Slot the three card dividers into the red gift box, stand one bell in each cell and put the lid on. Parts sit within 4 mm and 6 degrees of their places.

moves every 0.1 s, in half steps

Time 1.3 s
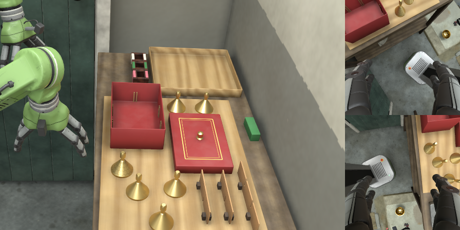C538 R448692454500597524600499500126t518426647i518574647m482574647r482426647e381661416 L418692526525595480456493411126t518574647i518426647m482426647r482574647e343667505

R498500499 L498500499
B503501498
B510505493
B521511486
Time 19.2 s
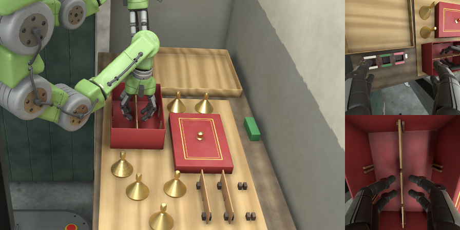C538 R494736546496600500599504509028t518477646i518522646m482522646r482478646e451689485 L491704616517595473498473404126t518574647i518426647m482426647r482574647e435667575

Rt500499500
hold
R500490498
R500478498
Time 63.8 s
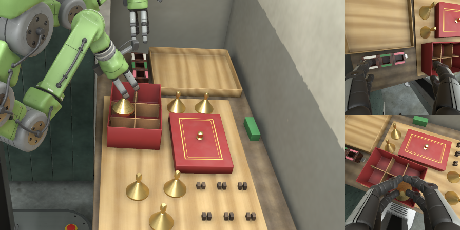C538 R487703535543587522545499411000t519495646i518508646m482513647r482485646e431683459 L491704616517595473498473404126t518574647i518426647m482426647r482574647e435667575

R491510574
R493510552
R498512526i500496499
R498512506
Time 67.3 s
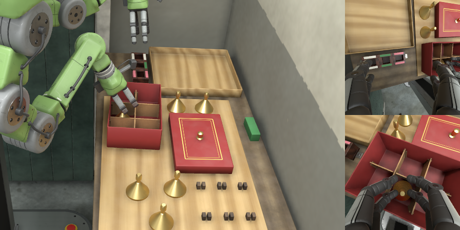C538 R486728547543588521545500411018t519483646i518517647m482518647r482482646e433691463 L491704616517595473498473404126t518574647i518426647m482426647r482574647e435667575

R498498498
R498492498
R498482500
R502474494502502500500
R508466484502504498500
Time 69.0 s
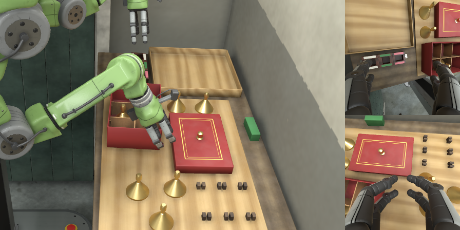C538 R517718497547588510520501402018t519483646i518517647m482518647r482482646e424688456 L491704616517595473498473404126t518574647i518426647m482426647r482574647e435667575

R551502415498514498500
R547502423498512500500
R537500439500508500500
R523498458500506498500
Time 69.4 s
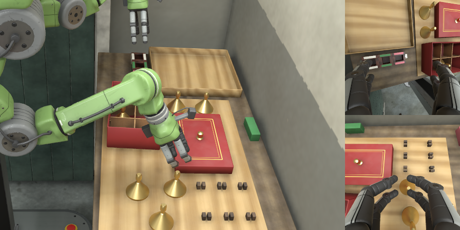C538 R528718481548588507513501401018t519483646i518517647m482518647r482482646e427688459 L491704616517595473498473404126t518574647i518426647m482426647r482574647e435667575

R510500476
hold
R500498498
hold
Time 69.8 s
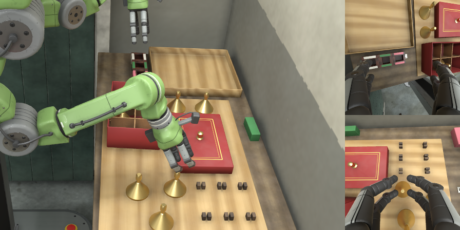C538 R529718478548587506511500401018t519483646i518517647m482518647r482482646e427689460 L491704616517595473498473404126t518574647i518426647m482426647r482574647e435667575

hold
R498522498t500497500i500503500m500503500r500497500
R500544498
R500550498
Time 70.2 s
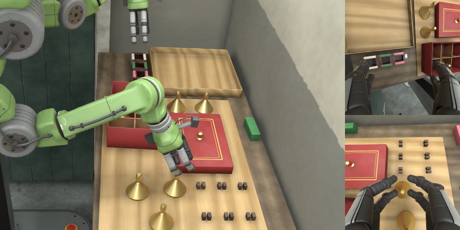C538 R529723478548587505511500401022t519481646i518519647m482519647r482481646e427690459 L491704616517595473498473404126t518574647i518426647m482426647r482574647e435667575

R498540500m500501500
R496524500
hold
hold
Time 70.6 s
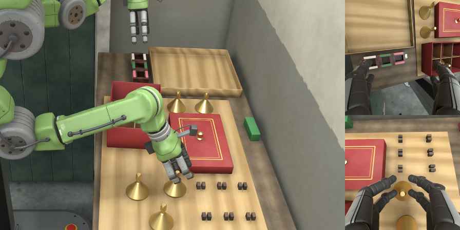C538 R529728478548587505511500401024t519480646i518520647m482520647r482479647e425691459 L492704616517595473498473404126t518574647i518426647m482426647r482574647e435667575

hold
Rt500502500i500497500m500497500r500503500
Rt500504500i500495500m500495500r500505500
Rm500495500
Rt500504500i500495500m500495500r500505500
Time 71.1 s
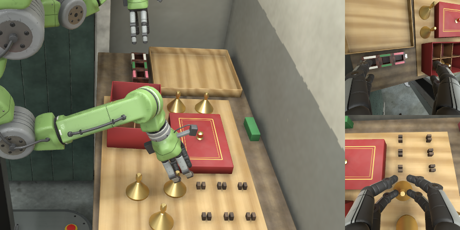C538 R529728478548587505511500401016t519484646i518516647m482516647r482484647e425691459 L492704616517595473498473404126t518574647i518426647m482426647r482574647e435667575

Rt500504501i500495500m500495500r500505500
Rt500504501i500495500m500495500r500505500
Rt500504500i500495500m500499500r500501500
Rt500506500i500495500r500500499
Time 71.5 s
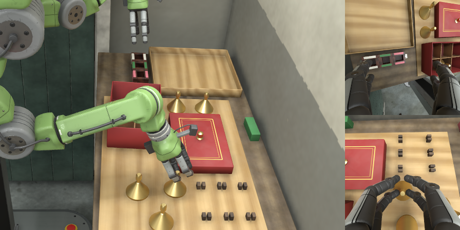C538 R529728478549587505511500401006t519488647i518511647m482515648r482485647e425691459 L491704616517595473498473404126t518574647i518426647m482426647r482574647e435667575

R500500498t500506500i500495500m500500499r500500499
Rt500505500i500495500
Rt500501499i500498499m500496499r500503499
Rt500505497i500492496m500488496r500511497
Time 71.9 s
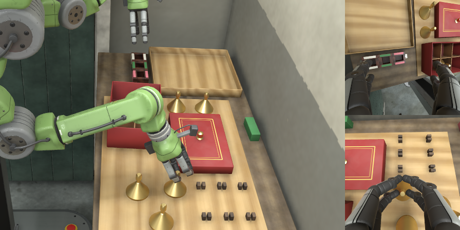C538 R529728478548587505511500401000t519493647i518507647m482514647r482485647e425691459 L492704616517595473498473404126t518574647i518426647m482426647r482574647e435667575

Rt500510494i500484491m500481492r500518492
Rt500514492i500479488m500476488r500524489
Rt500508496i500489494m500485494r500514494
R498496500t500501500i500498500m500495499r500505499
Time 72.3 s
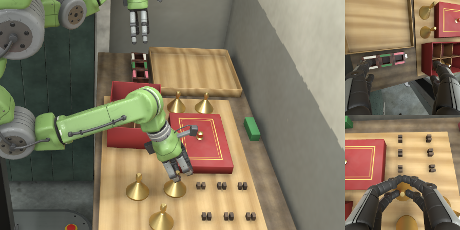C538 R530728478548587506511500401000t519494645i518505645m482513646r482486646e425691459 L492704616517595473498473404126t518574647i518426647m482426647r482574647e435667575

R498492498t500499500i500499500
R498486498i500499499m500494498
R496478500498496500500
R494462510498486500500
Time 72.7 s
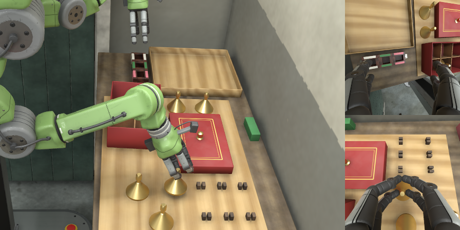C538 R529725478548587506513499401000t519492646i518506645m482513647r482485647e426690459 L492704616517595473498473404126t518574647i518426647m482426647r482574647e435667575

R488448520500474500500t500502499
R481442534502466500500t500504498i500494498m500491496r500509496
R473446550500464500500t500510495i500486493m500482492r500518492
R469454561500462500500t500505498i500494497m500491496r500509496
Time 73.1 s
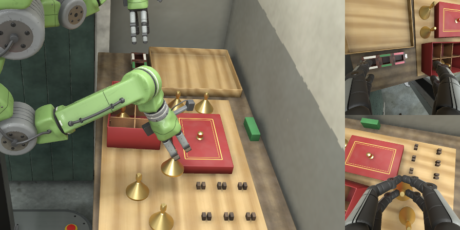C538 R525714487546587517536499407000t519494645i518505645m482513646r482486647e426688459 L492704616517595473498473404126t518574647i518426647m482426647r482574647e435667575

R467460565500460500500t500501500i500499500m500495498r500505498
R465468567500460502500
R465474569502462502500
R465478571502462500500i500498499
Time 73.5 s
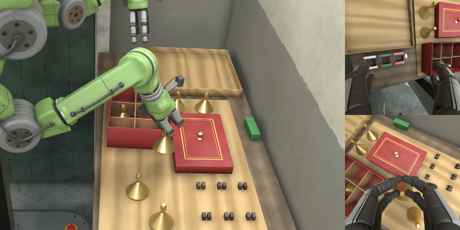C538 R518708502539587529561499421000t519493646i518506646m482513647r482485647e428685459 L491704616517595473498473404126t518574647i518426647m482426647r482574647e435667575

R465480571502460500500
R463482573500460500500
R465486573500462500500
R465492571502462502500
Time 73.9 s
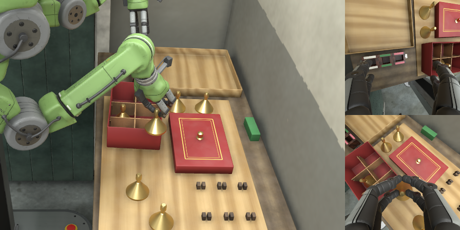C538 R510705518529588538581499441000t519493646i518506645m482513647r482485647e431684460 L491704616517595473498473404126t518574647i518426647m482426647r482574647e435667575

R467496567502464502500t500502499i500497499
R471500556502470500500
R479504540502478500500
R488510520502488500500
